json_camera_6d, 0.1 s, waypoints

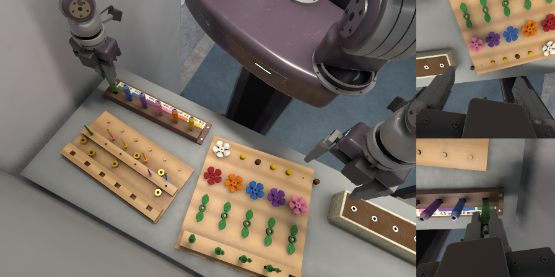R -274 -175 649, -10 41 91, -95 -31 4, 14. L 242 68 456, -9 41 91, -71 -67 23, 94. Base. Camera 663, 10 -41 -91
{"right": {"position": [-0.274, -0.175, 0.649], "rotation": [-0.297, 0.859, -0.417, -0.950, -0.309, 0.039], "gripper": 0.014}, "left": {"position": [0.242, 0.068, 0.456], "rotation": [-0.700, 0.619, -0.356, -0.708, -0.667, 0.232], "gripper": 0.094}, "base": [0.000, 0.000, 0.000]}

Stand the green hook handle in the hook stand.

{"right": {"position": [-0.275, -0.175, 0.648], "rotation": [-0.300, 0.858, -0.417, -0.949, -0.313, 0.039], "gripper": 0.000}, "left": {"position": [0.243, 0.068, 0.455], "rotation": [-0.700, 0.618, -0.357, -0.707, -0.670, 0.226], "gripper": 0.094}, "base": [0.001, 0.001, 0.000]}
